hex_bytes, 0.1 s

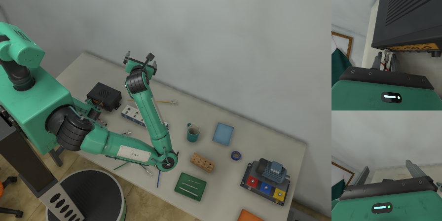R -89 870 916, 1 31 95, 93 34 -12, 110. L -497 1540 1188, -38 47 79, 49 83 -26, 28. Base. Camera 2388, 2 81 59, 100 -2 0

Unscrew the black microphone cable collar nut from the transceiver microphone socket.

800800800800800800000800800800800800800BEF800800800
